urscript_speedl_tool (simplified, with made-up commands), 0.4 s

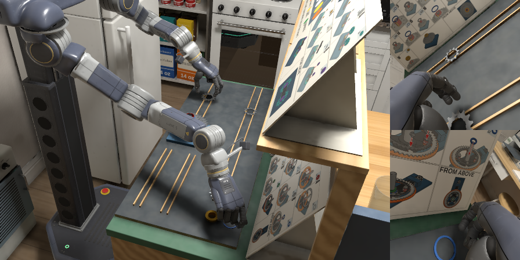R 121 864 733, 0 100 0, 46 0 -89, 31, tips 16 15 108, 16 79 108, 6 44 74, -10 40 66, -21 39 60. L 70 837 1356, 1 100 0, -96 1 29, 57, tips 15 -10 125, 24 -81 126, 6 -83 126, -9 -40 66, -21 -39 59. Base. Camera 899, 2 61 80, 100 -3 0

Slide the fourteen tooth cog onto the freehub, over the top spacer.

right: speedl(in_tool([0.000, -0.001, -0.001, 0.00, 0.00, 0.00]), a=5)
right: rq_move(173)
right: set_thumb([0.000, 0.000, 0.000])
right: set_index([0.000, 0.000, 0.000])
right: set_middle([0.000, 0.000, 0.000])
right: set_ring([0.000, 0.000, 0.000])
right: set_little([0.000, 0.000, 0.000])
left: speedl(in_tool([-0.056, 0.003, 0.013, 0.01, 0.02, 0.02]), a=5)
left: rq_move(54)
left: set_thumb([0.000, 0.000, 0.000])
left: set_index([0.000, 0.000, 0.000])
left: set_middle([0.000, 0.000, 0.000])
left: set_ring([0.000, 0.000, 0.000])
left: set_little([0.000, 0.000, 0.000])
set_base([0.000, 0.000, 0.000])
